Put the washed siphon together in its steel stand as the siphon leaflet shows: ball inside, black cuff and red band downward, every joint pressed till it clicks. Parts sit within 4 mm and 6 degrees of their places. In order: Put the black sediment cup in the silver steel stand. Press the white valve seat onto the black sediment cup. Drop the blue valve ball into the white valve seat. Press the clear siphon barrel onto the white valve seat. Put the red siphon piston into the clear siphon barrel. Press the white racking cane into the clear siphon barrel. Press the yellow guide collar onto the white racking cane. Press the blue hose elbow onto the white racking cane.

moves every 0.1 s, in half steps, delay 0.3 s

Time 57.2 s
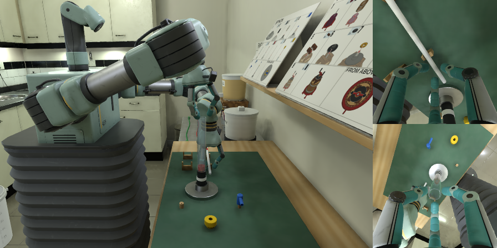C516 R509544438511599497401511502034t500475647i522512646m478512646e492496372 L518605470500600500600500498028t500522647i519489646m481489646e501536537

hold
hold
Lt500497501i497501501m503501501
hold
Lt500496500i497502500m503502500
Lt500496500m503502499
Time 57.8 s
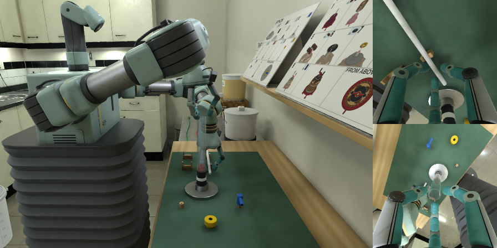C516 R509544438511599497401511502036t500474646i523513646m478513647e492496371 L518606470500600500600500498028t500522647i519489646m481489646e501537537

Lt500496500
Lt500496501i499501500
Lt500496500
Lt500495499
Lt500493498
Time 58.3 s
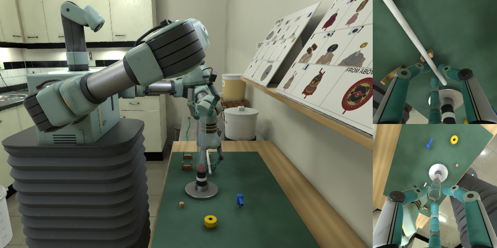C516 R509544438511599497401511502036t500474646i523513646m478513647e492496371 L518606470500600500600500498019t500516648i516491647m485491647e501537537

Lt500493498i499501499m500502500
Lt500493498i498502499m500503500
Lt500492497i498503499m500505500
Lt500490496i498504499
Lt500490495i497506499m501506499
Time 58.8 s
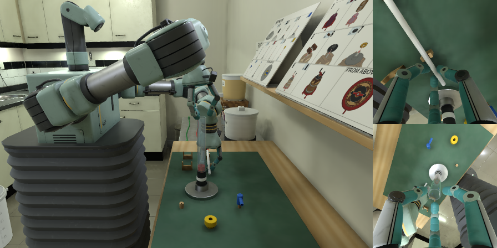C516 R509544438511599497401511502036t500474646i523513646m478513647e492496371 L518606470500600500600500498016t500512648i515490647m485490647e501536537

R497488499t500495500i504502500m495503500 L497486499
R496470497 L496468497497500499500
R504452482500498500500 L494444494492502502500
R516444455502492504500m499501500 L490420490482506505500
R530448422501486506500 L490400485471510509500
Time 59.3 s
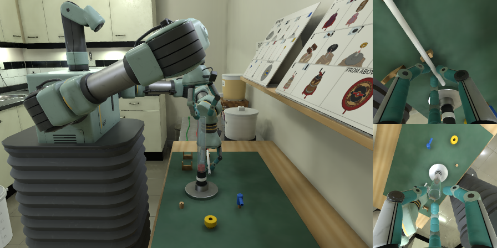C516 R509543438511599497401511502041t500471646i524514646m475514647e492496371 L518606470500600500600500497015t500511648i515490647m485490647e501536537

R544456394502480508500 L488384479461512512500
R552462378501476511500 L487376475455512513500
R555464372501474511500 L486370474453514514500
R550466379501476511500 L487368475453514514500
R543470392500478509500 L487366475453514514500
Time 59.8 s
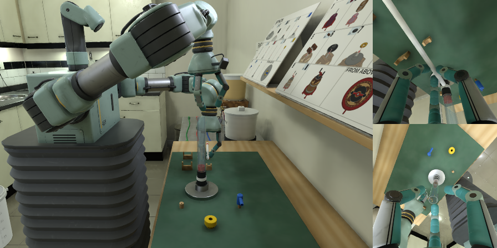C516 R514534426508600498400508495045t500469646i527515646m473516647e487490364 L516589467494599484600504492015t500511648i515490648m485490647e499531543

R534476413501482506500 L485366476451514515500
R524482436500486504500 L485364476451514515500
R515488460 L487364475451514515500
R507492480 L487362475453514514500
L486362474453514514500
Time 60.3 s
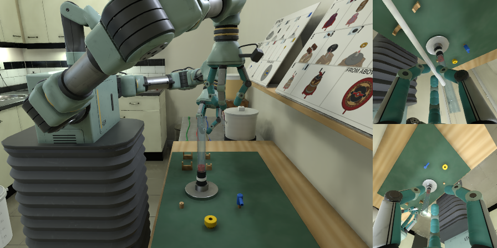C516 R524528404501600500402501479046t500469646i527515646m473516647e478487353 L514562461482587454598510480015t500511648i515490648m485490647e496528549

L486362474451514515500
L487364473452514517500
L491366471452514517500
L492370468451514515500
L493374467451514515500
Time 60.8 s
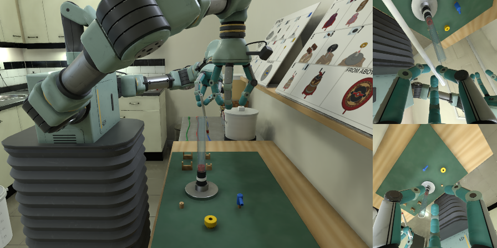C516 R525527400500600500403500477046t500469646i527515646m473516647e477486351 L511534455469566431594511468015t500511648i515490648m485490647e496527549

L493378467451514515500
L495382466451514515500
L496386463453514514500
L496390463453512514500
L497400465458512514500
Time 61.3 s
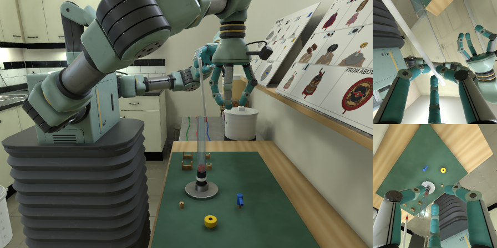C516 R525527400501600500403501477046t500469646i527515646m473516647e477486351 L510508448455536418589508455015t500511648i515490648m485490647e499527542

L497414470463510511500
L496440477471508509500
L497474486481504506500
L497498495
hold
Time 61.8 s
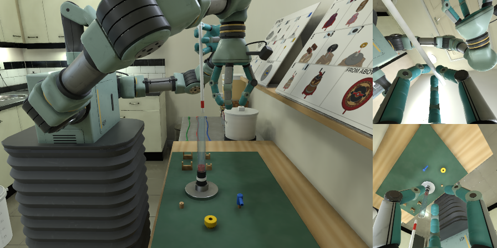C516 R525527400501600500403501477046t500469646i527515646m473516647e477486351 L509487441446507416584502446015t500511648i515490648m485490647e503528530

L496504502498500501500
hold
hold
L496498500
hold
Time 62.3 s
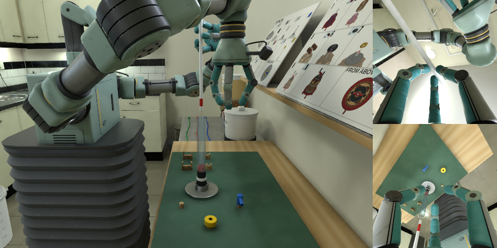C516 R525527400501600500403501477046t500469646i527515646m473516647e477486351 L509486440445501416584500445015t500511648i515490648m485490647e504531527

hold
hold
hold
L495498503
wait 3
R490494515500496500500t500504500i497498500m504498500 L498508501
R486490528500494500500i496498500m504497500 L500520500
R479486541500492500500t500504500i496498500m504497500 L502534499
R478486544500492500500t500504500i496498500m505497500 L500542500
R477486545500492500500t500504500i496498500m505498500 L498558501
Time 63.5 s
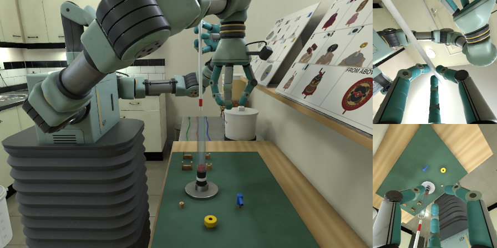C516 R525527400500600500403501477044t500470646i526515646m474515647e477486351 L509486440445500416584500445015t500511648i515490648m485490647e504532527

R478486544500492500500t500504500i496498500m505498500 L496572502
R479486546500492500500t500504500i496498500m505497500 L496594502
R479486546500492500500t500504500i496498500m505497500 L496608502
R478486546500492500500t500504500i496498500m505497500 L496620502
R478484546500492500500t500504500i496498500m505497500 L496620500
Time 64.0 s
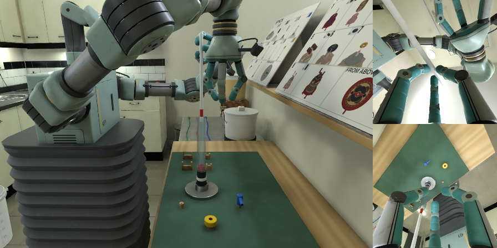C516 R522525408500600500404500471029t500477646i520512646m481511647e478484355 L510496440445500416584500445015t500511648i515490648m485490647e503539529

R478484544500490500500t500504500i496497500m505497500 L496614500
R478486544500490500500t500504500i496497500m505497499 L497600499
R478486544500490500500t500504500i496497500m505497499 L496578500
R478486544500492500500t500504500i496498500m505497500 L497560499
R478486544500492500500t500504500i495498500 L496542500
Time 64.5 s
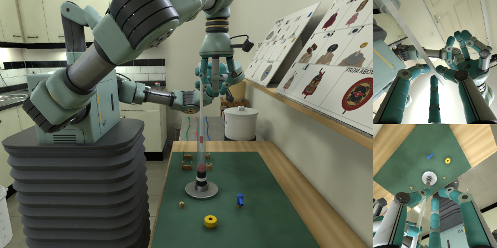C516 R518523417500600500406500466015t500483646i514508647m488507647e480482361 L510519440445500416584500445015t500511648i515490648m485490647e499554533

R478486544500492500500t500504500i495498500m504498500 L498532501
R478486544500492500500t500504500i495497500m503498500 L498526501
R478486544500492500500t500505500i495497499 L497524499
R478486544501492502500t500505500 L497524499
R478486544501492502500t500502499i495497498m505497498 L496520500
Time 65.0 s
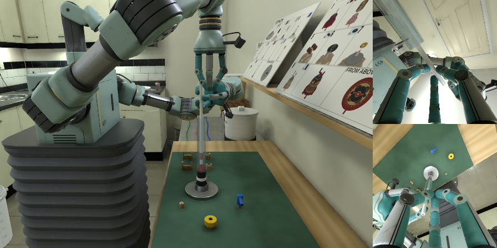C516 R514520426500600500408500460002t500489646i509505647m494504647e481480367 L510532440445500417583500445015t500511648i515490648m485490647e496561534

R477492542500492500500t500504497i492496496m507496495 L497514499
R480502538500492500500t500505497
R483518527t500505498m507496496e520520516
R490530515502496499500i493496496
R496534505
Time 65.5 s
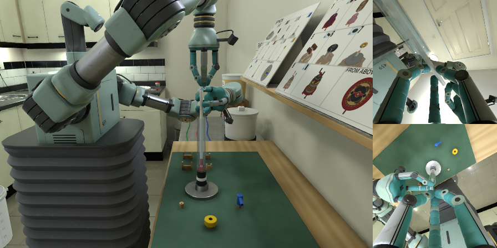C516 R510518435500600500411500455000t500491647i507504648m494503648e482477373 L510537440445500417583500445015t500511648i515490648m485490647e495564534

R498532501
R497526499m506496496
R497524499i494496497m508496496 L496498500
Rt500507496i490495495m512494494
R500520500t500509495i489494494m514493492
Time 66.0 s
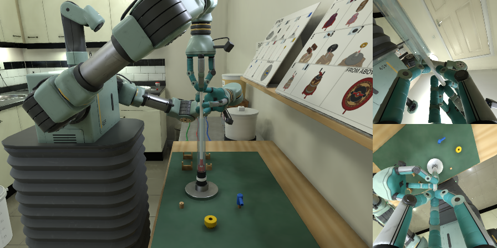C516 R509523439500600500412500452000t500492647i506503647m494503648e485481374 L510537440445500417583500445015t500511648i514490648m485490648e495564534

Ri489494494
Rt500507497i491496496m511495494
hold
hold
R499500498t500504498i494498498m508497496 Lt500495498i499503499m500503499
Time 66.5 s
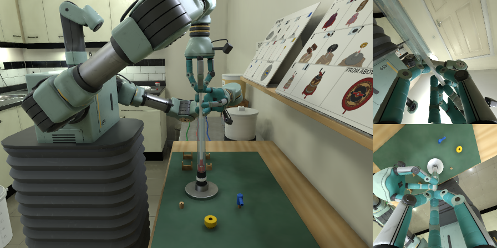C516 R508524439501600500412501452000t500492647i506502646m494502648e486482374 L509538440445500416584500445015t500511648i515490648m485490647e495564534

R500486496t500489500i508506501m493505499 Lt500501500i499500500m501500500
R501498481499506503500t500474500i524515501m477515500 Lt500501500i501499500m499499500
R500518463500512500500t500470500i528517500m474516499 Lt500502500i503499500m497499500
R497558445500518500500m478513500 Lt500503500i504498500m496498500
R498592433500522500500 L496496500t500511499i507497500m493497500
R498614426500526500500 L506498511t500512498i508497499m493497499
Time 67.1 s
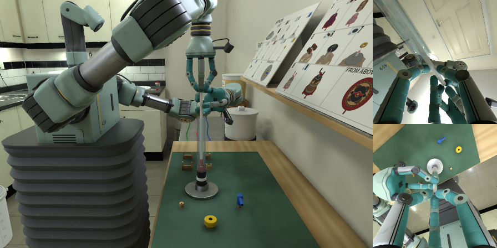C516 R509523438500600500412500453017t500480647i513508647m487507647e485481374 L510538440445500417583500445017t500513648i514489648m485489648e495564534

R500624425500528500500 L517498527t500508499i504500499m497500499
R501626427500528500500 L527498549i501501499
R501626427500530500500 L529496569m501501500
R500626429500530500500 L522496577m501501500
R498628430500528500500 L514496576
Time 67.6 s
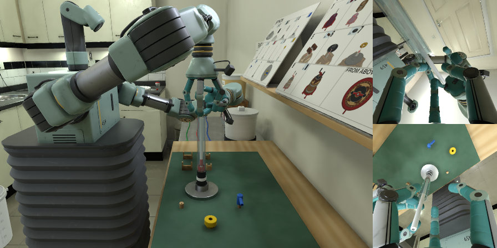C516 R509540425500600500406500467064t500460647i535520646m466520647e487494360 L511537441445500416584500445036t500525647i523486647m477486647e495563535

R498630435500526500500 L504496562
R499632436500522500500 L502498545
R500632441500520500500 L498498526
R499628444500518500500 L498498513
R498616451499518498500
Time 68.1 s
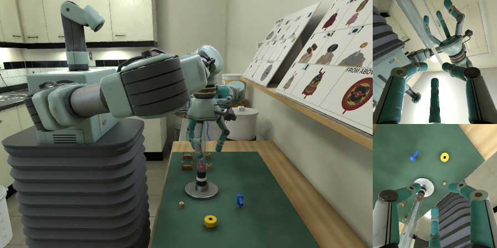C516 R510567411500600500401500486064t500460647i535520646m466520647e484512346 L516537455445500416584500445035t500525647i522487646m478487647e493560542

R498598458499514498500
R499574469499512498500 L496498502
R497550479
R498528488
hold
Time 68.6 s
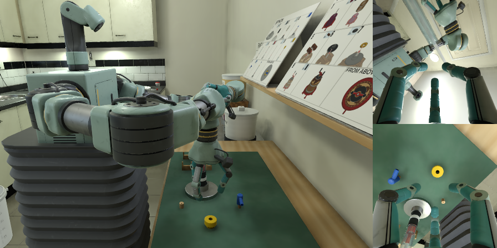C516 R510592400500600500400500499064t500460647i535520646m466520647e479528337 L516537458445500416584500445035t500525647i522487646m478487647e492560544

hold
hold
R498498501
hold
hold
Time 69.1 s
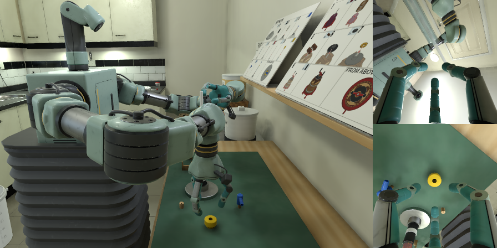C516 R510599397500600500400500502064t500460647i535520646m466520647e478532335 L516537458445500417583500445035t500525647i522487646m478487647e492560545

R502508492t500506500i496498500m505497500
R507518485
R511528478500502500500t500506500i496498500m505497500
R513530477t500506500i496498500m505497500
R510530481t500506500i496498500m505497500
R506530485t500506500i496498500m505497500
R501528493t500506500i496498500m505497500
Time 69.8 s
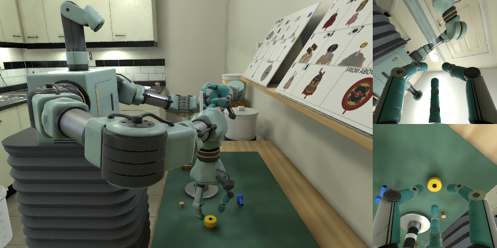C516 R512602395500600500400500503053t500466647i531518646m471517647e477534334 L516537458445500417583500445035t500525647i522487646m478487647e492560545

R499524498t500506500i496498500m505497500
Rt500506500i496498500m505497500
R498506501t500506499i496497500m505497499
Rt500506499i496497500m505497499
Rt500501500i496497500m501499500
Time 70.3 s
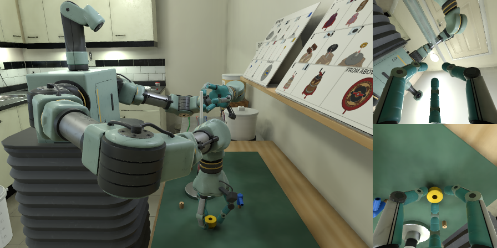C516 R513608393500600500400500503036t500476647i525515646m478512647e476537334 L516537458445500417583500445035t500525647i522487646m478487647e492560545

Rt500503499i496497499m505497498
R498498501t500509496i489493495m513492494
Rt500511495i487492493m515491492
Ri487493494m514492493
hold
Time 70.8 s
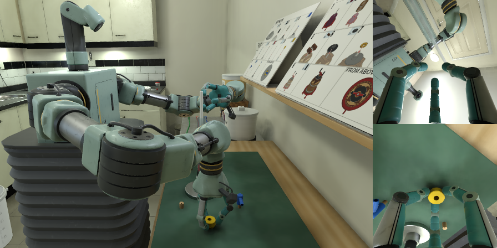C516 R513609393500600500400500503029t500479647i522513647m481511647e476538334 L516537458445500417583500445035t500525647i522487646m478487647e492560545

Rm513492494
R496486502 L498496508
R497468504 L497496520
R497442511 L499496535
R495416523 L496498548
R492394539 L497498549
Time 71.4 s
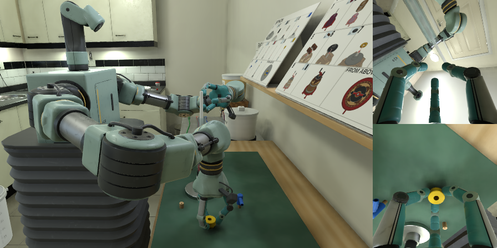C516 R513608393500600500400500503028t500480646i522512646m482511646e476538334 L516537459445500417583500445035t500525647i522487646m478487647e492560545

R490376549 L498498542
R489366554 L497496529
R490360556 L497496515
R489358554
R490356553t500511495i486494494m513491493 L496498502
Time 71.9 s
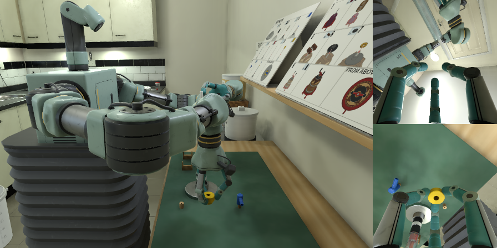C516 R512590399500600500400500503028t500480646i522512646m482511646e478529336 L516537467445500416584500445035t500525647i522487646m478487647e490559549

R489356551
R489356551
R491356550
R490354549
R490354549
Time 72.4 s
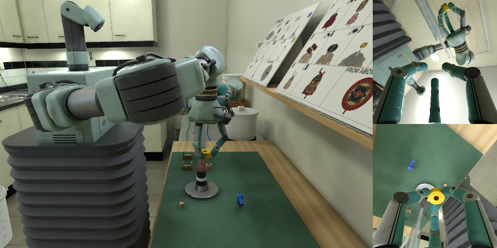C516 R511562409500600500400500503028t500480646i521513646m481510646e483512344 L516537468445500417583500445035t500525647i522487646m478487647e490559550

R490354549t500511495i486492493m515491492
R491360555
R494370567t500512495i485492493m515490492
R495390578
R499416585
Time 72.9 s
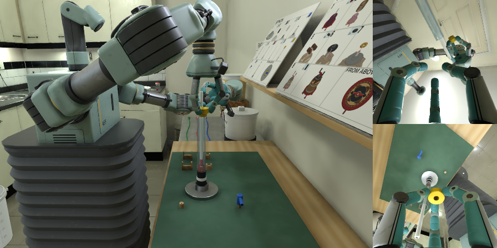C516 R509533419500600500400500503027t500480646i521512646m482510646e483493355 L516537468445500417583500445035t500525647i522487646m478487647e490559550

R499444578
R502466563
R500482541
hold
R497494506 L496496497
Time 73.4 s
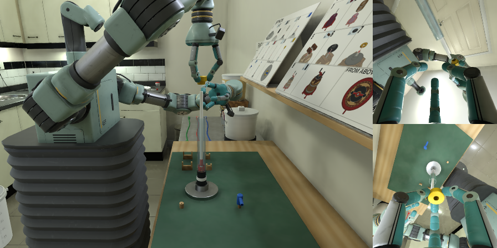C516 R509514435500600500400500503027t500480646i521513646m481510646e482477372 L516537469445500417583500445035t500525647i522487646m478487647e490559550

hold
hold
R497498499
hold
hold
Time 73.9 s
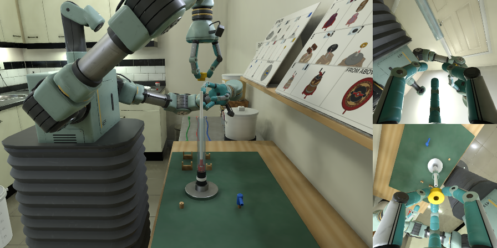C516 R510513439500600500400500503027t500480646i521513646m481510646e482475378 L516537469445500417583500445035t500525647i522487646m478487647e490559550

hold
hold
R497498495 L497498495
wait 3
R496498497
hold
hold
R496512497
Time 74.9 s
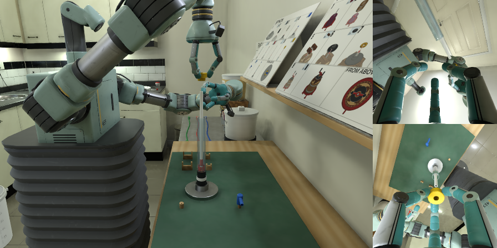C516 R510513439500600500400500503027t500480646i521513646m481510646e482476377 L516537468445500417583500445035t500525647i522487646m478487647e490559550

R496526497502500499500
R498538496
R498540496
R498534496502500499500
R496528497
R497522499 L496496497
R497518499
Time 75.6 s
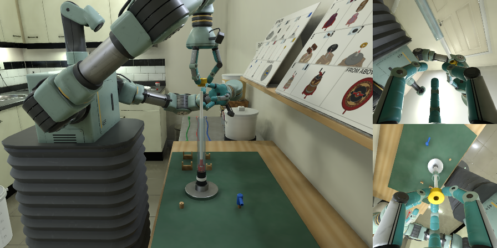C516 R510518438500600500400500503027t500480646i521513646m481510646e484479375 L516537468445500417583500445035t500525647i522487646m478487647e490559550

R497512499
Ri486491494m516491492
hold
hold
R496498497
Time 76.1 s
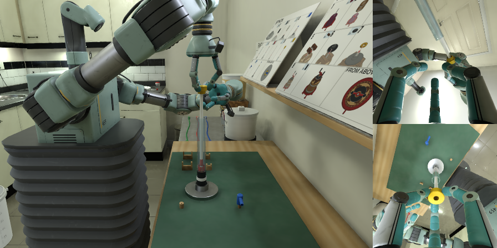C516 R510523438501600501400501503027t500480646i521513646m481510646e486483374 L516537468445500417583500445035t500525647i522487646m478487647e490559550

hold
R496508497e509516500
R497524499
R497546499i485492493m515490492
R499564498
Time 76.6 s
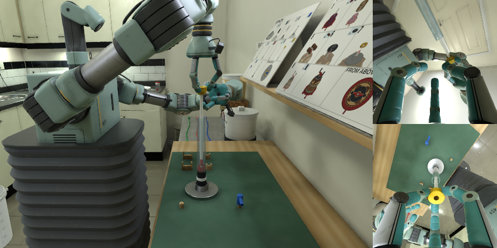C516 R510523438501600501400501503027t500480646i522512646m482511646e486483374 L516537468445500417583500445035t500525647i522487646m478487647e490559550

R496572497
R496572497
R495560498
R497546499
R497534499
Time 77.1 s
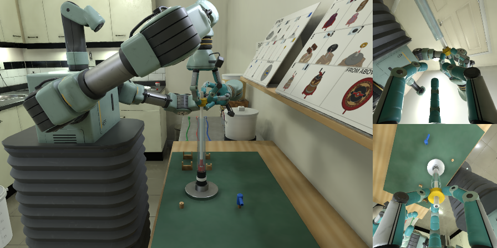C516 R510534438501600501400501503027t500480646i522512646m482510646e490490372 L516537468445500417583500445035t500525647i522487646m478487647e490559550

R497528499
R496524497
R496524497
R496522497
R497526499t500513494i484493492m515489491
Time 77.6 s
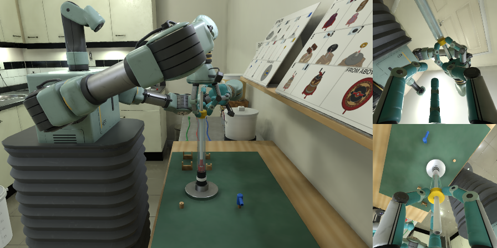C516 R510543438501600501400501503027t500480646i522512646m482510646e492497371 L516537468445500417583500445035t500525647i522487646m478487647e490559550

R499528498t500514494i482492492m517488491
Rt500514493i483490492m519490490
hold
Rt500514494
hold
